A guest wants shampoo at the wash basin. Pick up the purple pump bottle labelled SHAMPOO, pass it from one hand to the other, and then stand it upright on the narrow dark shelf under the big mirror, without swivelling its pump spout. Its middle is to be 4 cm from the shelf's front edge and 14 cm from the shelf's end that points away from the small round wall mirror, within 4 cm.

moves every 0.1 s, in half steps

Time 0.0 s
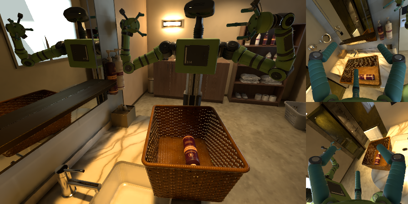C524 R483493485547507412412515454102e455559540 L588496433401507485484497599102e676552460

hold
L492514496496502495500
L479536488493502488500
L463564478488504477500
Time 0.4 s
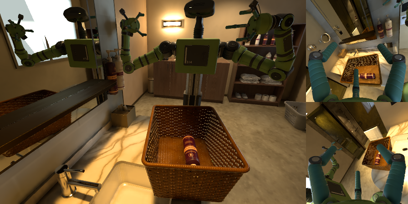C524 R483493485547507412412515454102e455559540 L587499432402510485485499599102e675552459

L450588470484506469500
L443602465479508463500
L442608463478508461500
L443606465477510460500
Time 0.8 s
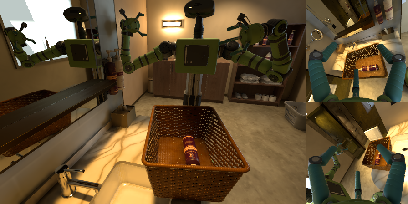C524 R483493485547507412412515454102e455559540 L577516426405529487491513599102e671553456

L446602465477508460500
L448600467479508458500
L451598465479508458500
L452596466479508458500
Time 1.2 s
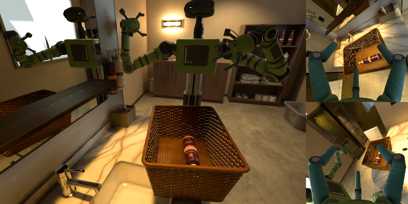C524 R483493485547507412412515454102e455559540 L569532420413548487501527596102e664553451

L455592467479510458500
L458590467480510460500
L460590467480508460500
L462590469480508460500
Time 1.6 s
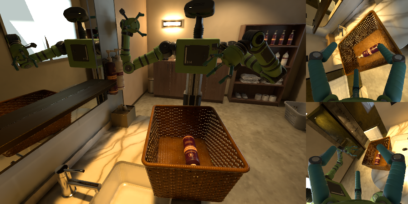C524 R483493485547507412412515454102e455559540 L561548415426566485513536592102e656552447

L462588469479508458500
L464588469480510457500
L467588470480510457500
L470590470483510458500
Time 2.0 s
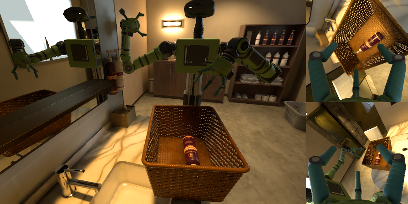C524 R483493485547507412412515454102e455559540 L555562409443580481528541587102e646551443

L470592470485510456500
L473594470487510457500
L474596472487510457500
L477602472492508456500
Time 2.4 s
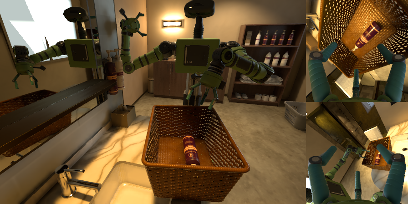C524 R483493485547507412412515454102e455559540 L551578405463590477543539581102e635550441

L480608473493508455500
L484618475499508456500
L489626478506506458500
L492618483511504464500
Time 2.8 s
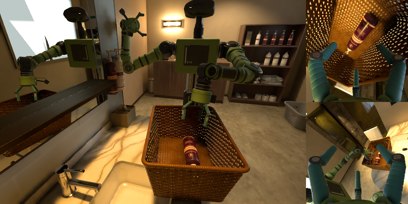C524 R483493485547507412412515454102e455559540 L548598400486597479555525579102e621551441

L497602490511502472500
L498570494510500483500
L500538500506500491500
L500514500
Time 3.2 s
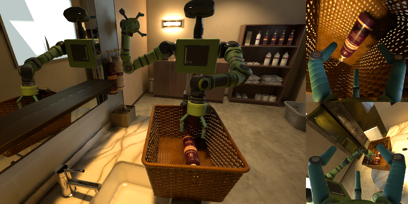C524 R483493485547507412412515454102e455559540 L548609399496599484558515580102e611552443

hold
hold
hold
L500528497
L501558492497500500500
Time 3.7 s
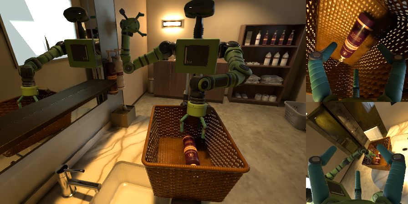C524 R483493485547507412412515454102e455559540 L548610399496599484558515580102e610553443

L503592488496500501500
L501606482
L501602482
L498588484
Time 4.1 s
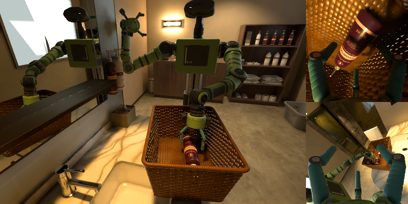C524 R483493485547507412412515454102e455559540 L548626397496598483558516580102e607559446

L499564488
L500542493
L499524496
hold
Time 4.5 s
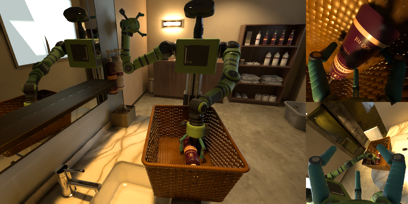C524 R483493485547507412412515454102e455559540 L548635395496598482558517580102e602561449

hold
L500500500499500498474
hold
hold
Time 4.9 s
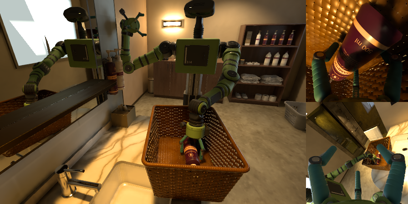C524 R483493485547507412412515454102e455559540 L548636395496598482558517580087e601561450

hold
hold
hold
L502500499500498500492
hold
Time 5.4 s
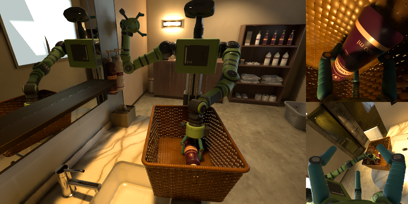C524 R483493485547507412412515454102e455559540 L548636395496598482558517580081e601561450

hold
hold
hold
hold
R506516498496500501500 L500484500501502504500
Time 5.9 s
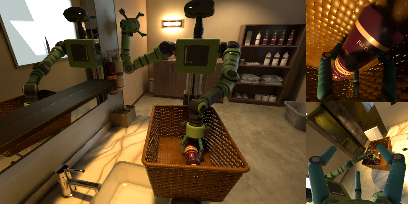C524 R483493485547507412412515454102e455559540 L548635395497598482558517580081e601561450

R512532496490498503500 L498464501502506506500
R521554492483496508500 L496432501503512510500e549490478
R530566487480494510500 L491406504504516515500
R540574477480490517500 L490384510504522519500
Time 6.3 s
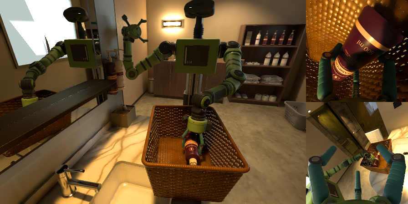C524 R486502483549501413413507451102e461570535 L547625395490598484562519577081e607560447

R549572465483486520500 L486372515507526522500
R555566453490484527500 L483366520508530524500
R557556442496482531500 L480368523509532526500
R556548435501482537500 L474374529509532528500
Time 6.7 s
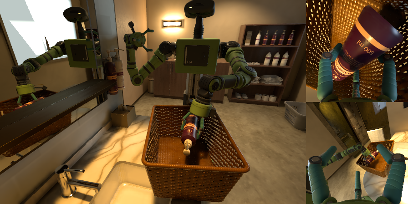C524 R495513475556504417418491444102e470580530 L545604399475596492571524566081e617554442

R554544432503484540500 L472378533510534530500
R551542431503488543500 L471386537510534530500
R547542429503490543500e487476472 L469392538510534530500
R544544429501494544500e490478470 L469400541508534531500
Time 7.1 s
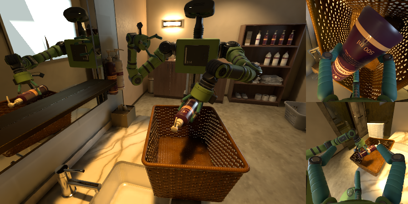C524 R504520463560519422427473437102e468577526 L540586405458591504578533553081e620549440

R541548429498496544500 L467406542508534531500
R540552430495498544500 L467412542510534530500
R538556431494500542500 L467414545509534528500
R538560431492502539500 L465416547509534528500
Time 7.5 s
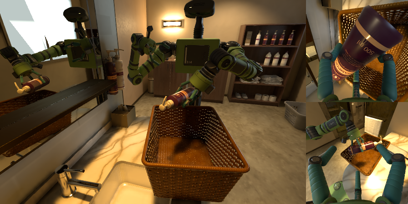C524 R511529451555532423437455437102e468575522 L534572411446582518580544540081e620547440

R537562429489502536500 L463418548507534530500
R540562427489502528500 L465422549510534530500
R539560425491502524500 L468426547510532530500
R537550432492504516500 L471436542509528526500
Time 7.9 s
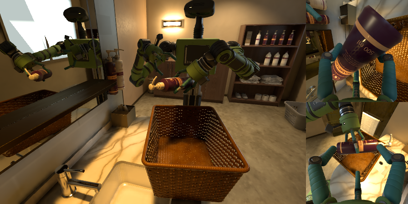C524 R518539439549536421446441440102e472578518 L528560419438571533579556527081e616545440

R529536446 L478450531507520520500
R518520467498502504500 L486468521504512512500
R508510484 L494484509502506506500
hold
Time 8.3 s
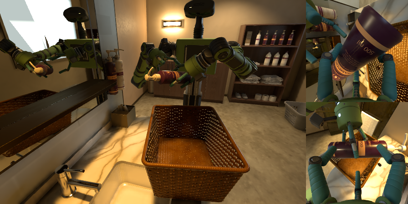C524 R521543433547536420447439441102e475579515 L526555423436566540576560523081e613544440

hold
hold
R515510474498500501500
R530522447
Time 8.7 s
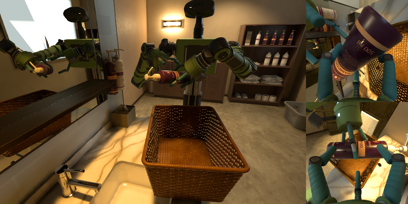C524 R522544431547536419447439442102e475579515 L526555423436566540576560522081e613544440

R541528431e542512456
R541528434
R533522448
R523516465
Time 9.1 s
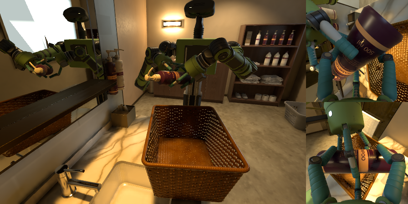C524 R528548420547536420447438441102e482581508 L526555422436566540576560523081e613544440

R513508480
L500496503
hold
R501500502500500500474
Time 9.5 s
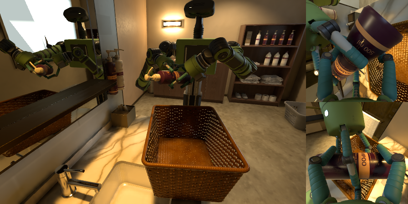C524 R529549418547536419447438442102e483581506 L526555423436566540576560523081e613544440

R501500502
hold
hold
hold
hold
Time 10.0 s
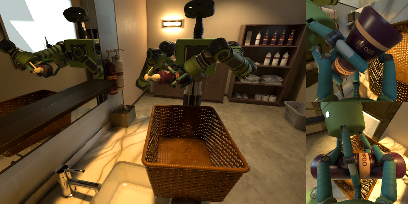C524 R529549419547536419447439442083e483581507 L526555422436566540576561523081e613544440

hold
hold
hold
hold
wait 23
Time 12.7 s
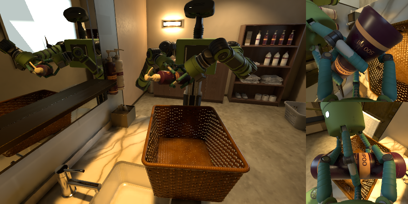C524 R529549419547536420447439442083e483582507 L526555422436566540576561523081e613544440

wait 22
L501498502500500500521
hold
hold
R500496500498500501490
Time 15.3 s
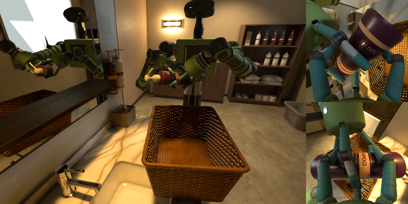C524 R529550418547536420447439441082e483582507 L526554423436565540576561523102e613544440

L506498498
L517486492
L532468483
L548450471
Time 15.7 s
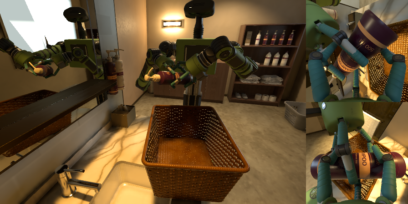C524 R529550418547536419447438442082e483582507 L528553421436566540576561523102e614542440

R500496500 L562438463
R494496489501504504500 L567432459
R485496476504508509500 L567434462
R473496458506516515500 L556442468
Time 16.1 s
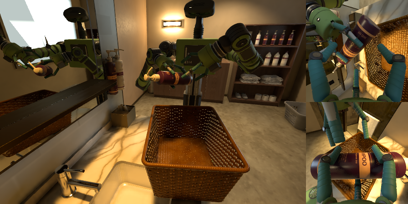C524 R528550417545537419448437442082e483581505 L538542415436566540576561523102e618535438

R461494445510522520500 L542456476
R449492436512528523500 L523474488
R442490433513532528500 L511490494
R437488437513534528500
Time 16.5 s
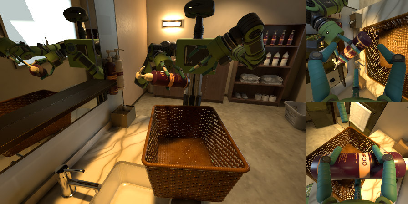C524 R521549407528547417448435445082e483573497 L543537412436566540576561523102e619531438

R437484443513534530500e511442444
R434480449512536529500
R433480455512536529500
R433480461510538527500e499436463
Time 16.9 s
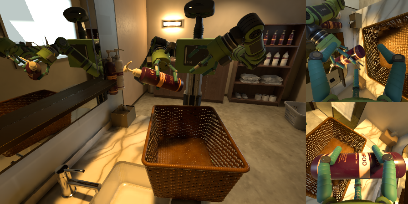C524 R510547397503556417448430451082e484563488 L544537412436566540576561523102e619531438

R432480466510536527500e492428469
R432478473510538527500e488424474
R433478481512536529500e492426476
R435476487512536529500e496428478
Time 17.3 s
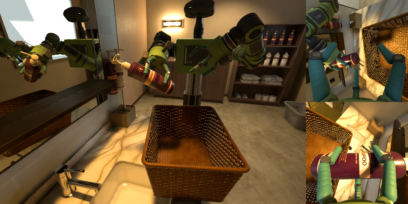C524 R499544392476560423450425457082e483552483 L543537412436566540576561523102e619531438

R434476489510536527500e499426478 L501498502
R434474495510538527500e501426482
R434476499510538527500e505430484
R435474504509536528500e508438487
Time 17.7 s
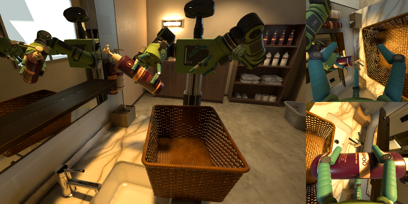C524 R487541390452559435453420462082e483540480 L543537412436566540576561523102e619531438

R436476508509536528500e512442486
R438474511509536528500e515442486
R439474516512536529500e518446487 Le502500499
R439474519512536529500e522450486 Le496504498
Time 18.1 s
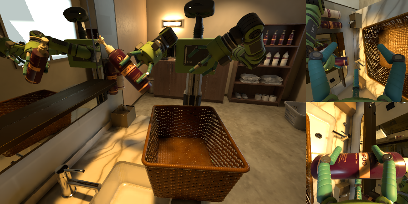C524 R477538391431552451459415467082e486530478 L543537412436566540576561523102e619530438

R437476523512536529500e521456492
R439478526510536530500e526462488
R439478529510534530500e523466490
R438480531510534530500e526468488
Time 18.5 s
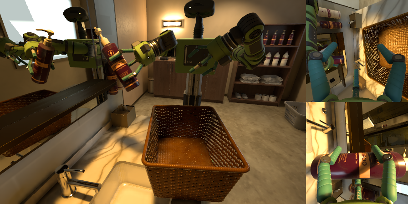C524 R466534395414542470468411469082e490524476 L543537412436566540576561523102e619531438

R437480533513534530500e527474492
R435484537514534529500e530482487
R435486539514534529500e530488490
R430490543517532530500e526498488
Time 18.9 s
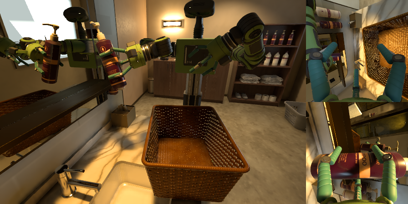C524 R455532400404528490477408467082e494520474 L543537412436566540576561523102e619531438

R428494547517532530500e524504489
R423502551522530529500e522516489
R423506551522530526500e522526489
R427510550521526522500e517532492
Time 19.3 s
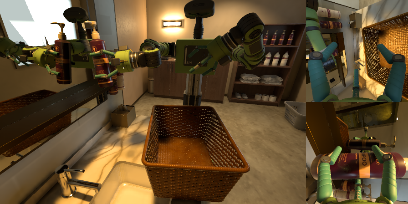C524 R442533408401511510486409460082e498523472 L543537412436566540576561523102e618531438

R437512543518520517500e513532490
R452514536514514512500
R466510525512510509500
R480504517
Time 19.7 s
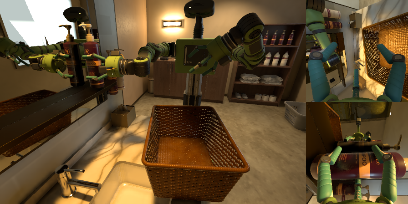C524 R433535414402501521489412453082e499527471 L543537412436566540576561523102e619531438

hold
hold
hold
hold
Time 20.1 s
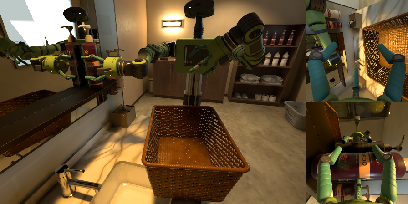C524 R432535415402500522489413452082e499528471 L543537412436566540576561523102e618531438

hold
hold
R503496500
hold
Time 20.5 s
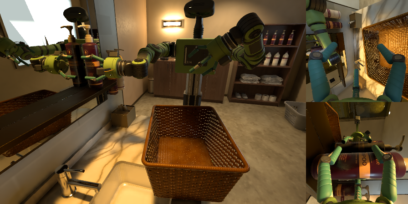C524 R432535415402500522489413452082e499528471 L543537412436566540576561523102e618531438

R504496502 L504498502
hold
hold
R501496502 L501500502
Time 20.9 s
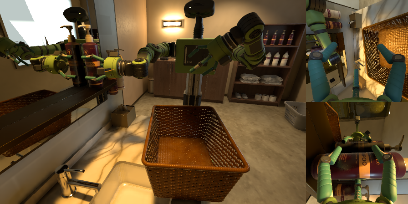C524 R432535415402500522489413452082e499528472 L544536412436566540576561523102e619531438

hold
R501498502502500499500 L501500502
R503502500
R502504503
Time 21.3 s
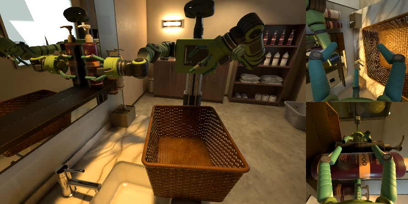C524 R432536415402500522489413452082e499528472 L544537412436566540576561523102e619531438

R502506503502500499500
R502506503
R502504503502500499500
R501504502
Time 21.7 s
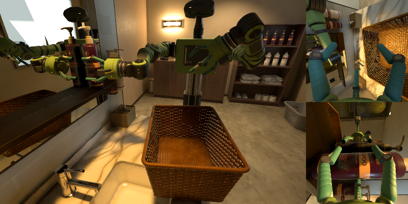C524 R432537415402501522488413451082e498528472 L543537412436566540576561523102e619531438

R501504502
R501496502
hold
hold
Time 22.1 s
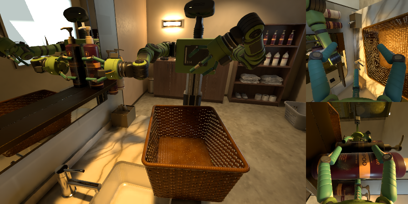C524 R432537415402501522489414451082e498528472 L544537412436566540576561523102e619531438

hold
hold
hold
R501498502500500500520
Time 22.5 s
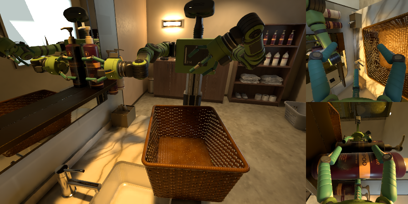C524 R432537415402501522488414451082e498528472 L544537412436566540576561523102e619531438

hold
hold
hold
R506502498
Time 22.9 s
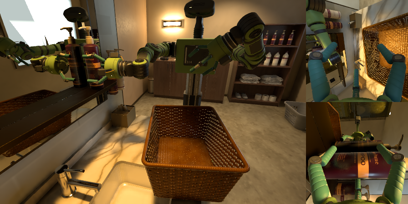C524 R432536416402501522488414451102e498528472 L544536412436566540576561523102e619531438

R521502494500498500500
R546498485502494499500
R575490473506486498500
R595482463512478496500
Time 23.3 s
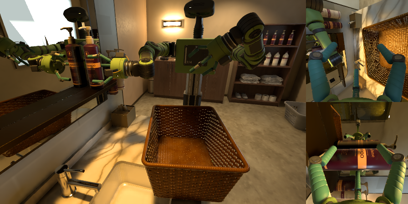C524 R440536413402501517490415449102e498525472 L544537412436566540576561523102e619531438

R601478459516470495500
R590476460518470497500e505446506
R568480467515472496500
R546486475512480496500
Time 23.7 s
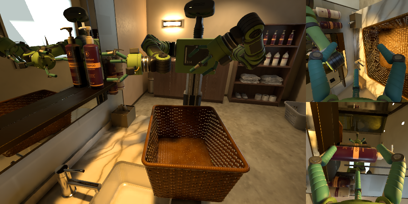C524 R455532406400503500498420440102e498517473 L544536412436566540576561523102e619531438

R525492486508488497500
hold
hold
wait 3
R500502500
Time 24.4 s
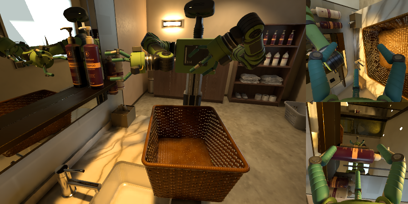C524 R457532405400504497499421438102e498515473 L544536412436566540576561523102e619531438

R497502500
hold
hold
hold
